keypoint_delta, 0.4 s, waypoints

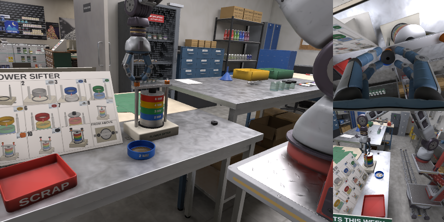R -108 125 849, 0 100 0, 93 0 35, 27, tips 18 -21 147, 18 22 147, -18 22 147, -18 -21 146. Base. Camera 382, 2 29 96, 100 -6 0

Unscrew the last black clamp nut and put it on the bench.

R500500500509500503491500496t500505500i500495500m500495500r500504500 B500500500
